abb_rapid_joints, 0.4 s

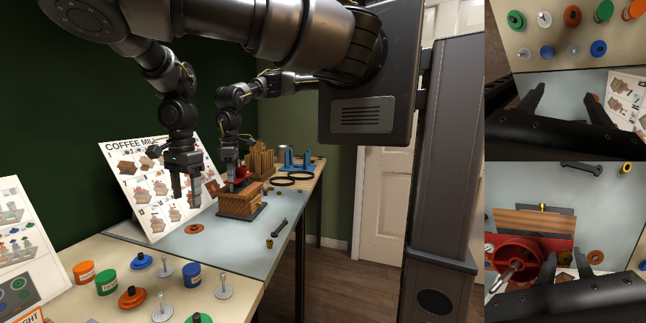R joints 94 -14 -107 77 -74 8 152, 474 86 1010, 0 0 -100, -49 87 0, 33. L joints 108 53 -123 127 -69 -2 64, 408 350 1031, 0 0 -100, 99 -11 0, 76. Torso joints 855. Base. Camera -33 698 1227, 58 -79 -19, -81 -59 -4
T_ROB_R: MoveAbsJ [94.0,-14.2,-106.7,76.8,-73.6,7.6,152.4], vmax, fine, tool0;
T_ROB_R: g_MoveTo 33.3;
T_ROB_L: MoveAbsJ [108.0,53.1,-122.6,126.9,-69.0,-1.9,64.3], vmax, fine, tool0;
T_ROB_L: g_MoveTo 76.3;
Set_torso [854.5];
Set_base [0.0,0.0,0.0];

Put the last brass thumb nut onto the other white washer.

T_ROB_R: MoveAbsJ [97.7,-13.6,-106.6,81.2,-72.9,10.1,152.3], vmax, fine, tool0;
T_ROB_L: MoveAbsJ [108.1,53.1,-122.6,127.1,-69.1,-1.9,64.4], vmax, fine, tool0;
